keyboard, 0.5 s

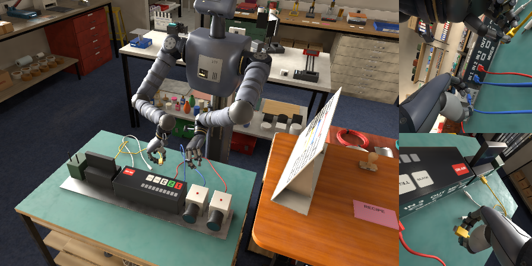R -156 913 977, 30 95 5, -95 30 -5, 15, tips 14 31 124, 23 61 125, 5 61 125, -10 43 56, -22 42 51. L 17 881 917, 24 80 -55, 61 32 73, 28, tips 15 -25 124, 24 -68 125, 6 -69 125, -10 -40 66, -21 -39 60. Base. Camera 979, 2 60 80, 100 -4 0

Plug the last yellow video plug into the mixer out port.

R> a5 r2 s22 k3 e20 j14 x15
